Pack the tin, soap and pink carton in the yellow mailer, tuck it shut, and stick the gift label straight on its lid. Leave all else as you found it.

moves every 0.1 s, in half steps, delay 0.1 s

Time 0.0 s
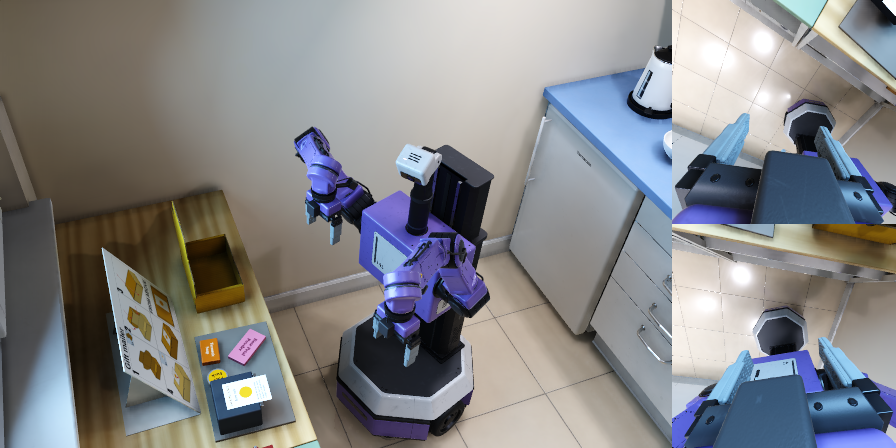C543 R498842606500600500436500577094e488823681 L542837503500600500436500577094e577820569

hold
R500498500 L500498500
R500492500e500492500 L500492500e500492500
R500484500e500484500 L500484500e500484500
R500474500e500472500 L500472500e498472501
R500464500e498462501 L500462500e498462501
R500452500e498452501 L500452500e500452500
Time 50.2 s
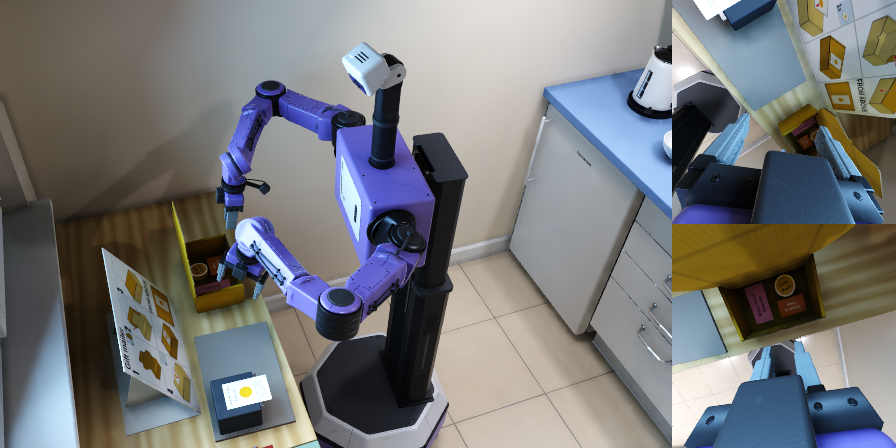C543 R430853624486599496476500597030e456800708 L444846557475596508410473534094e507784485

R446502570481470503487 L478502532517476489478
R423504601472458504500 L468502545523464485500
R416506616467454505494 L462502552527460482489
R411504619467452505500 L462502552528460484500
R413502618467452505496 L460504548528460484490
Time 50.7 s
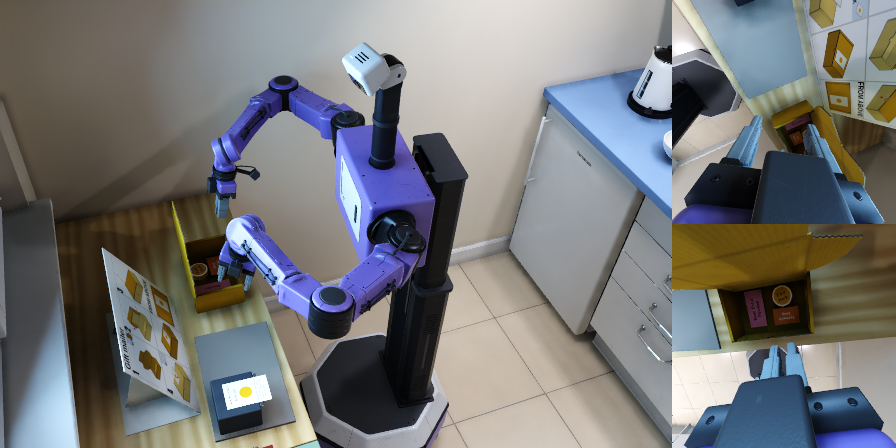C543 R419854639487597479456513589011e471801723 L439846563480597516403478514061e501787489

R412502616467450508500 L458504545528460484500
R409504613467450508495 L452506544529458483491
R398508599467450508500e493520493 L443508540529458483500
R386514574466452506500e452532464 L434514534528460484500
R374522531470456505500 L424520519524466486500
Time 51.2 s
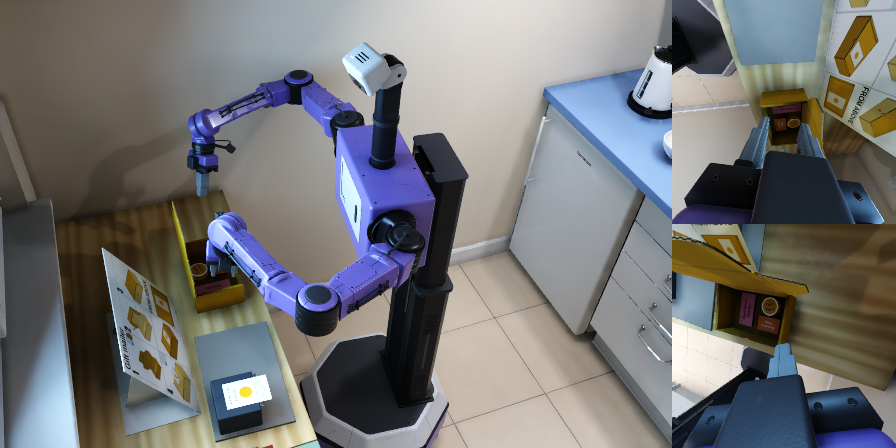C543 R401854660496589455430529565000e475803725 L430847572485595529402490484042e494792495

R371530490474462505500 L418524504519472489500
R389544449479470504500 L416526489514478493500
R414552425486478504500 L421526483511484495497
R449542433 L444520484508490497497
R474526457497494502500 L467510491
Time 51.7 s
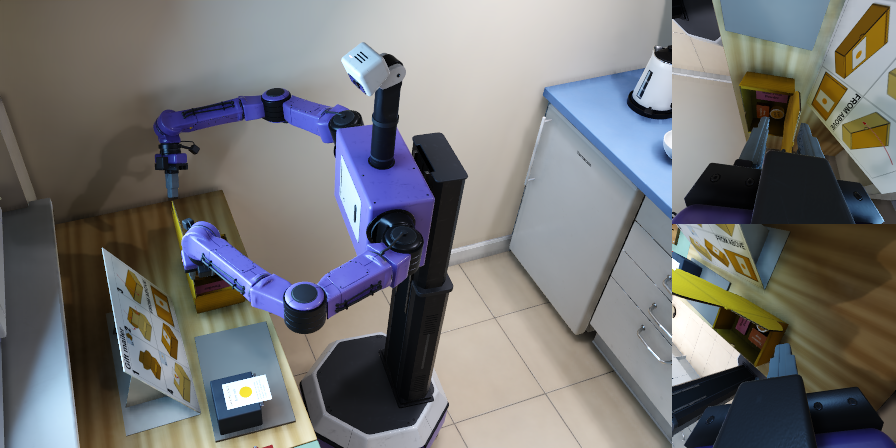C543 R379862656506581441417537542000e457810707 L414852572486592537406500467039e488797501

R491510479499498503500
hold
hold
L500500500
hold
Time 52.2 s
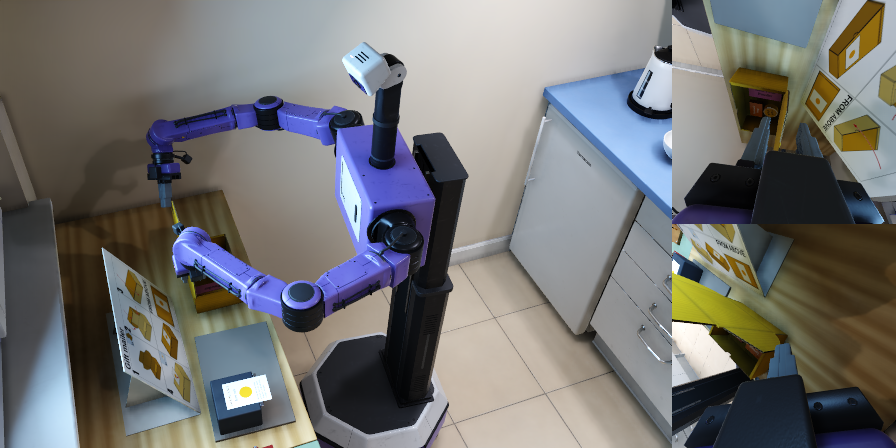C543 R377864652506580441416536541000e455811704 L412852572486591538406500465039e488798501

hold
hold
R506500494 L496526512500500500495
R508500487500498500500 L492550520500498500488
R512500485 L489568527
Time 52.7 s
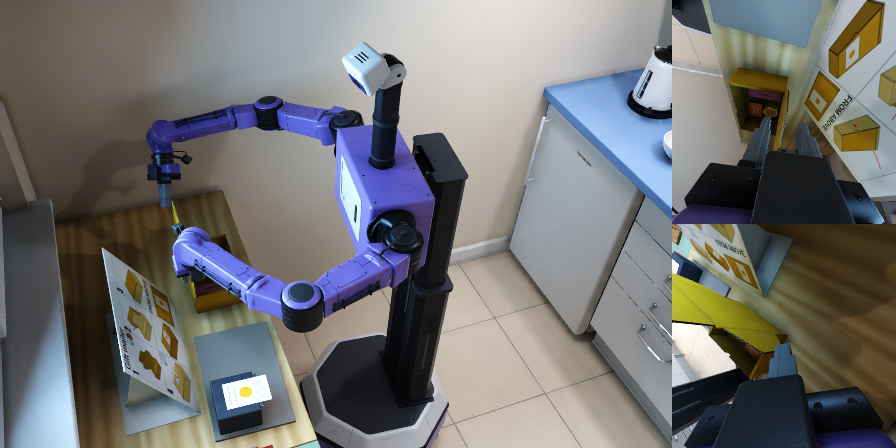C543 R378864652506581441416536541000e455811705 L411854572486591538406500465027e487799502

R511500488 L489566527500498500497
R512500489 L492552520
R512498492 L496532515
R508498494
L499506503
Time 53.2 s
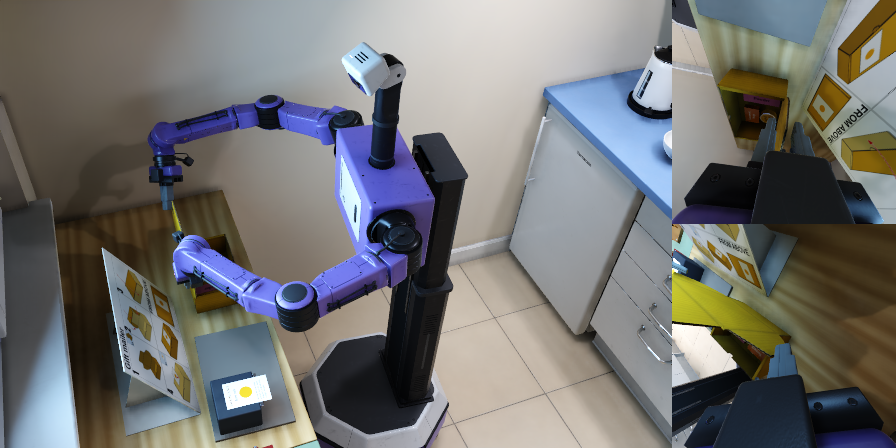C543 R380864649506581441416536540000e456811706 L410865576486591538407500464024e485804506

hold
L500502500500500500476
R502500499 L500500500
hold
hold
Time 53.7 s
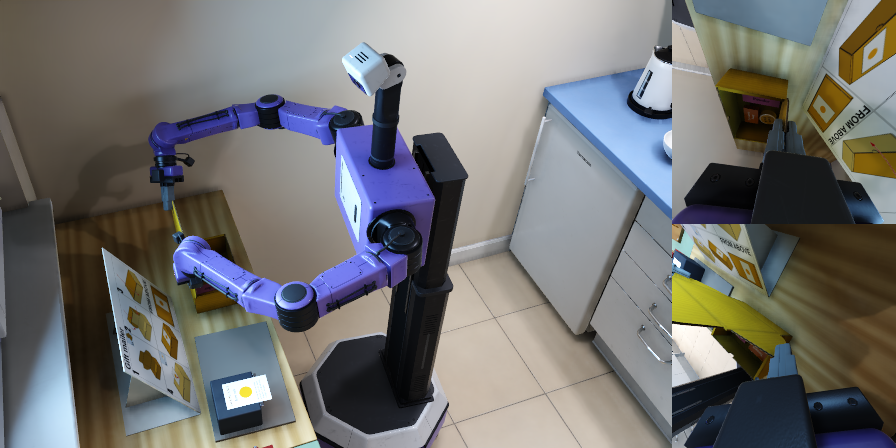C543 R380864649506581441416536540000e456811706 L410865577486591538407500464006e485804506

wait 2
R507500500501506494500 L507500503500480500500
R517500501503514486500 L514500507500456500500
R528502503505524475500 L521500513500432500500e516500477
R537502502506534465500 L524500518500418500500e508500487
R544502502507544457500 L523500523500408500500
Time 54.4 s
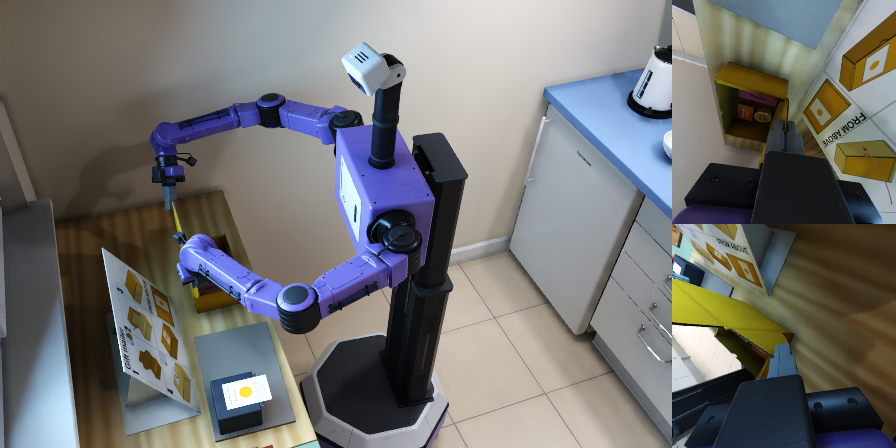C543 R382864650507581442420540545000e457810708 L411865577479591535414500448006e486803504

R549502498510550450500 L522500529500402500500
R552502495512556446500e516492521 L518500531500398500500
R553500489512556446500 L516500535501398502500
R551500483511542455500 L510500537499400503500
R551502478507524467500 L508502538499402506500
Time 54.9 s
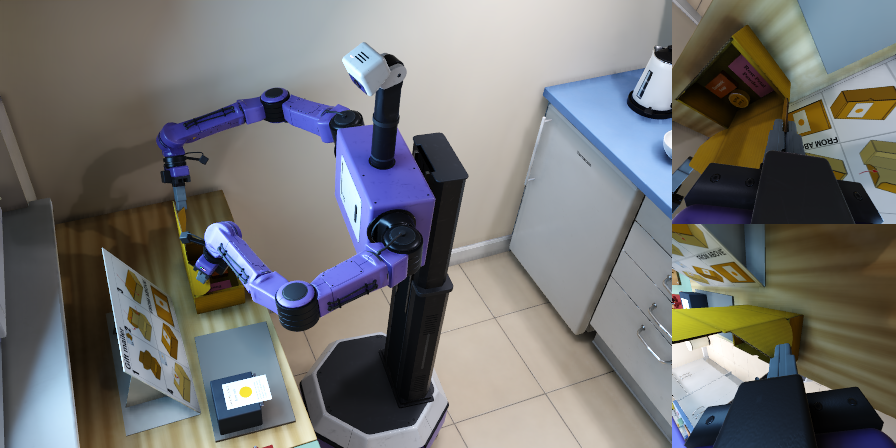C543 R392864650515582445459556572000e461808712 L415865582462591513469500405006e483801508

R547502473504510481500 L505502537500408507500
R545504470502504489500 L506504534499416510500
R543506467 L505504530499430513500
R541508468 L507506524497444514500
R536510471 L509508518495460518500
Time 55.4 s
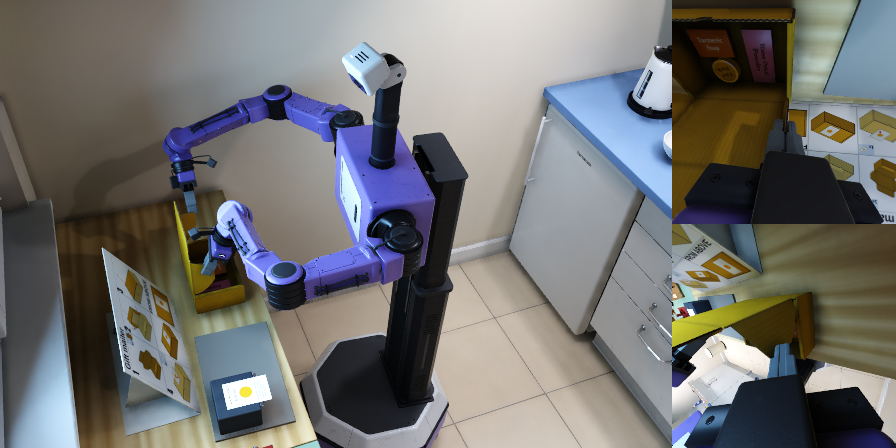C543 R401865645520582446471558576000e462807715 L417865589456589488526500403006e476800522

R533514478 L513510516494474521500
R532520486 L519516514490486528500
R531526496 L523520513487494535500
R534534504e509504511 L528526513486498543500e492504534
R532540508e521512517 L530532513483500547500
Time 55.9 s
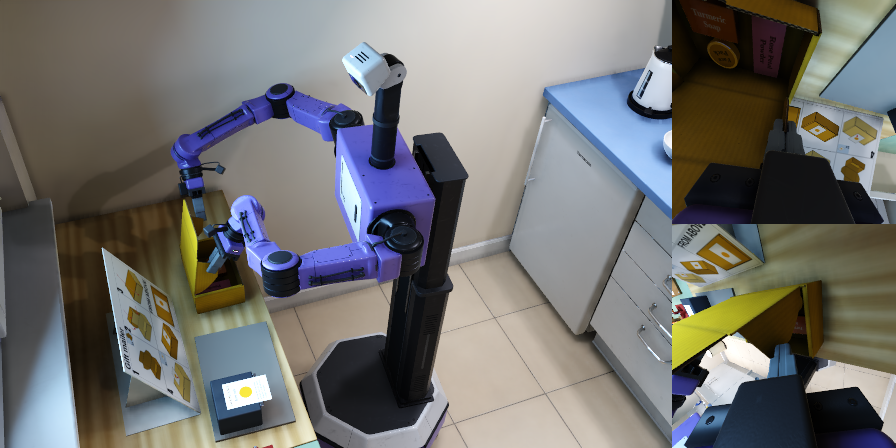C543 R407868642520582446471558576000e464807716 L419867591446581477540501408006e475799527

R531546511e520516516 L530536513481500551500
R528550510 L529540512479500552500
R524550508 L526542509479500552500
R519550507 L523542509480500549500
R515546504 L519538507482500545500
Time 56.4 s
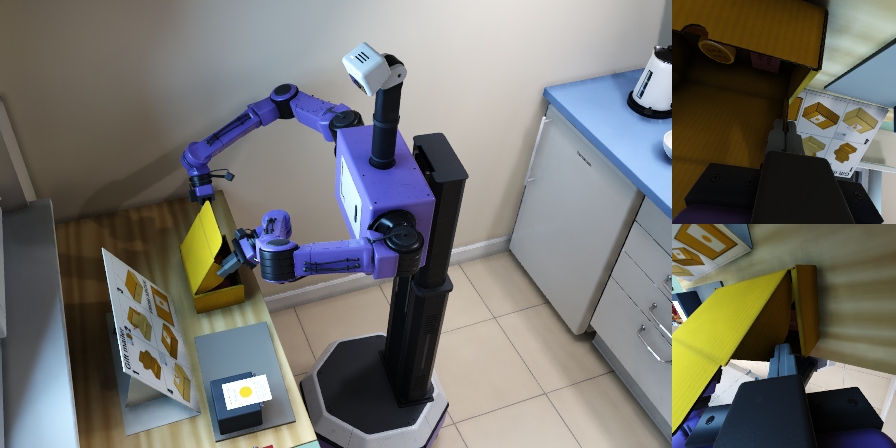C543 R413877644520582446471558576000e468810719 L425875593421552467540503408006e473801543

R509536506 L514532507485502539500e505534576
R481496515502500499500 L511522505492502527500e505528547
R452450522504500499500 Le503518527
R427414510511500502500
R421404485519498504500
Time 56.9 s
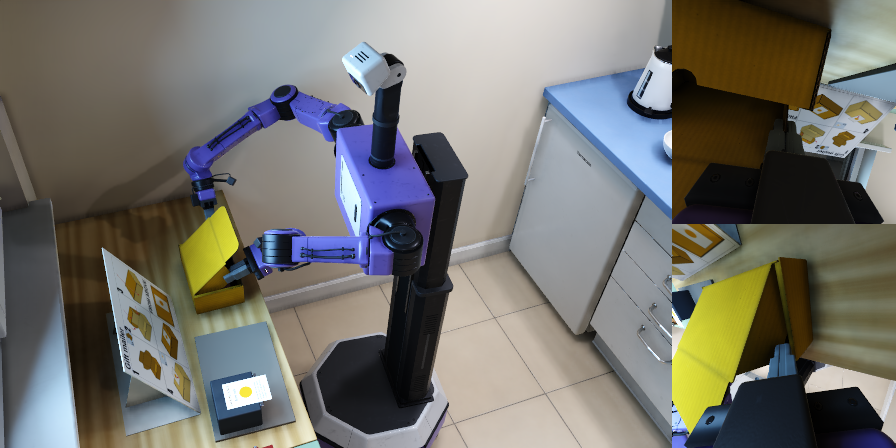C543 R412880646521582446471557577000e467810719 L428879594412532465538504408006e473804552

R436418447525498505500 L500502500
R459442412528498506500
R490472387526498507500e442492428
R511498372523498506500
R528514369519498504500
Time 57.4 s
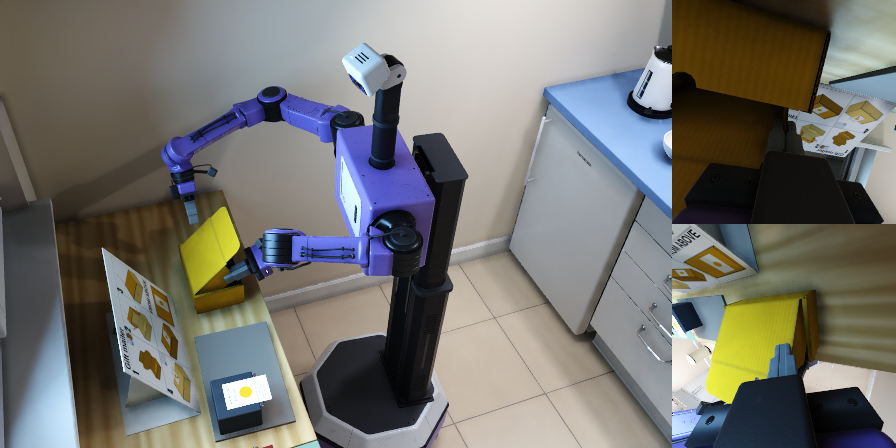C543 R401866633519590461468543584000e455806705 L428880594412531465538504408006e473805553

R535526376517498503500
R538534410512498504500
R538538448
R529532478
hold
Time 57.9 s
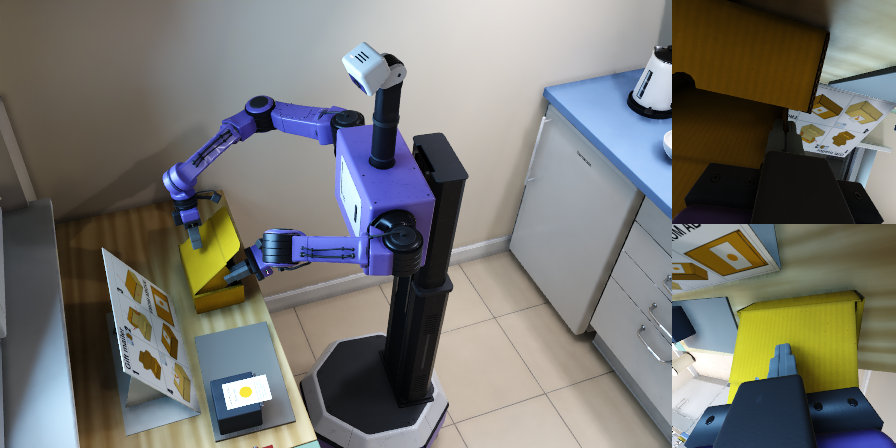C543 R408871615517594470467534588000e450806696 L428880594412531465538504408006e473805553

hold
hold
hold
L499498498500500500521
hold
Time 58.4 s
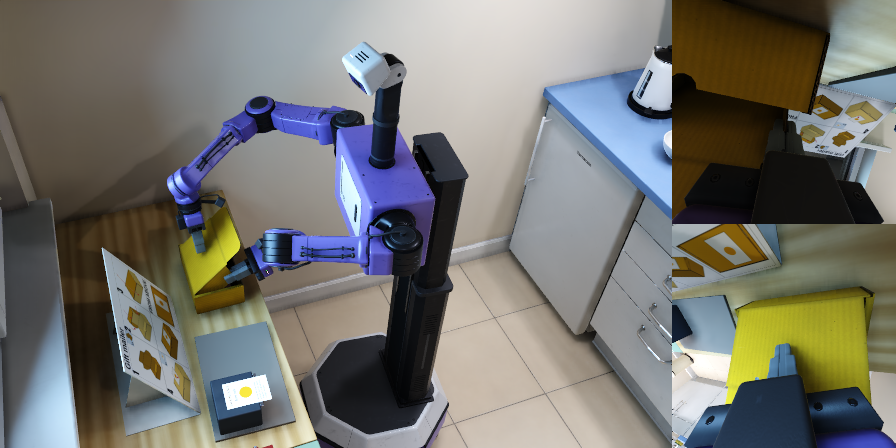C543 R409872614516594470466534588000e450806696 L428880594412531465538504408006e473805553

hold
L500500500
L503500501500500500503
L509498503e500504500
L524492508498500501500e501504504
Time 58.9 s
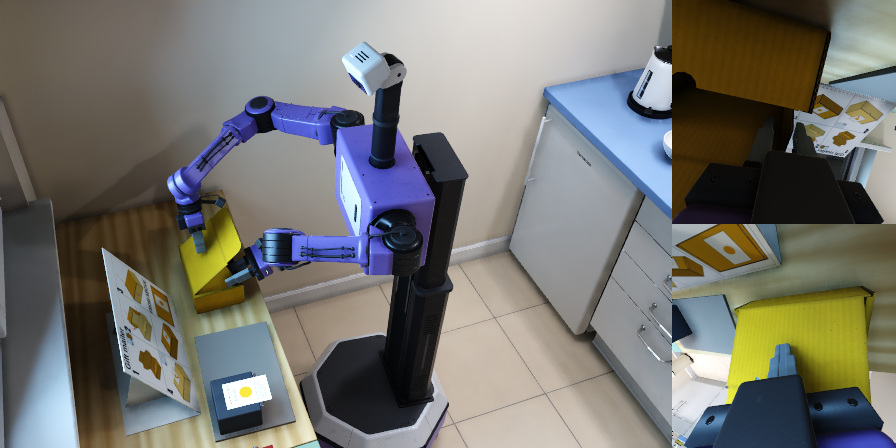C543 R409873614517594470466534588000e450807696 L428880595412531465538504408030e473805553

L549480516496508505500e501500504
Re501508502 L571466520492518510506e502492506
L567460511484536520500e498480497
L551460497478552529503e496474483
L532462483474564534500e496474464
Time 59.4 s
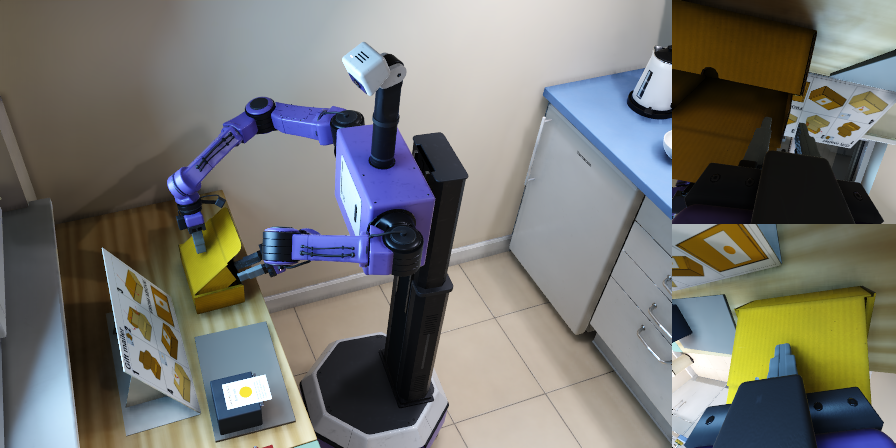C543 R409873614517594470466534588000e450807697 L438875597407524474527501404039e473804553

L523464477472570538504e496480447
L522466476471572539500e498484436
L525466476471572539504e498476443
L527468475471574539500e502472438
L528468477471574539500e503460447
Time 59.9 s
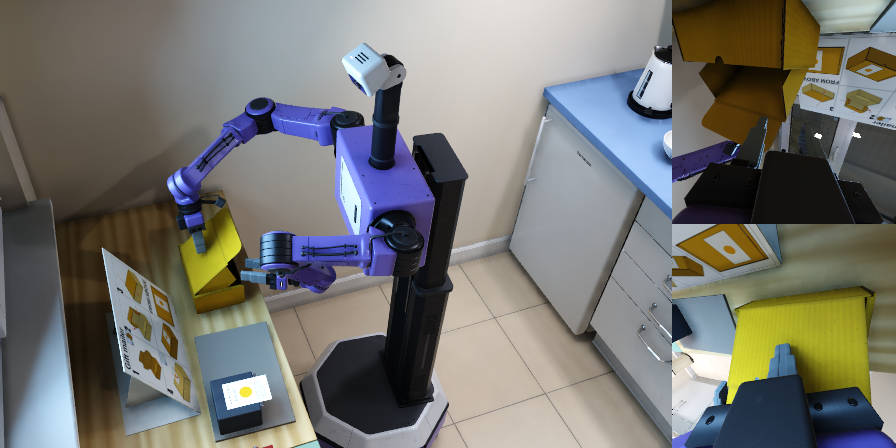C543 R409873614517594470466534588000e450808697 L443867593402497522479482404047e473798542

L523470480471574539500e504456463
L519470485471574539503e504448485
L508472490471574539500e504446499
L498472497471574539500e505446511
L485472503471572539500e506450523
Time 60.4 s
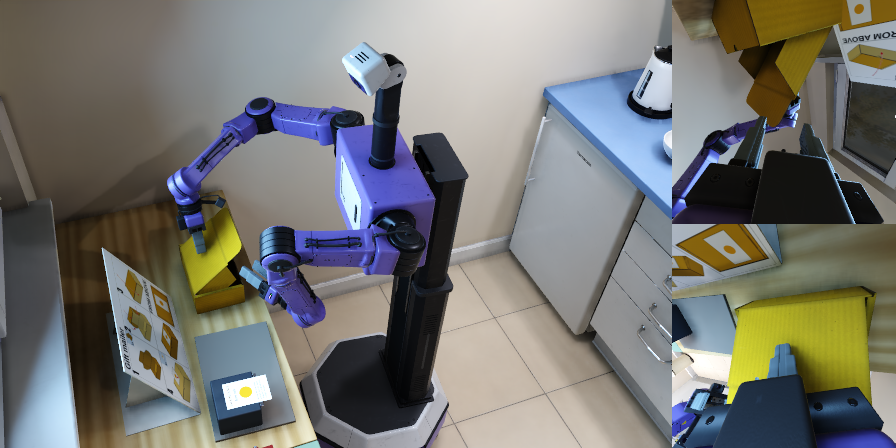C543 R409873614517594470466534588000e450808697 L446861590428483567445455430050e473789538

L477474508471572539500e506456516
L470474513471572539500e506466508
L468476517471568536495e506470508
L472480533477550527500e504480507
L475484553486530514494e502488511
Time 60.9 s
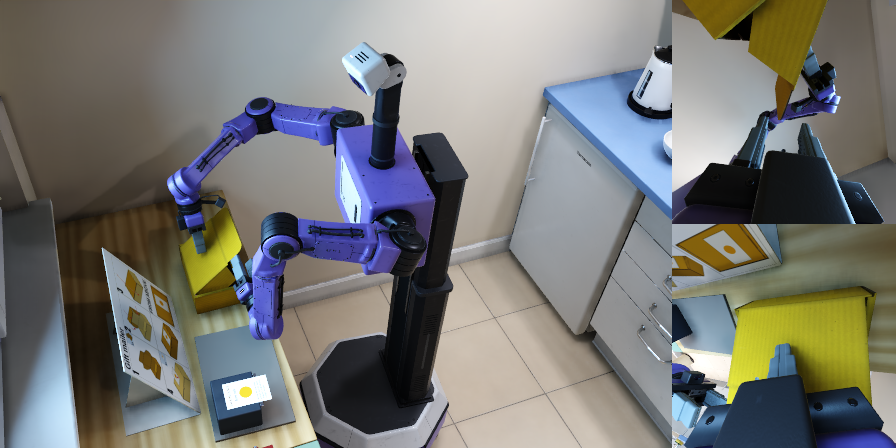C543 R409873614517594470466534588000e450808697 L441857593467485593436432466045e474783540

L480488564e501494509
L482490560497504502496e499500503
L488494547
L491496530500500500466
hold
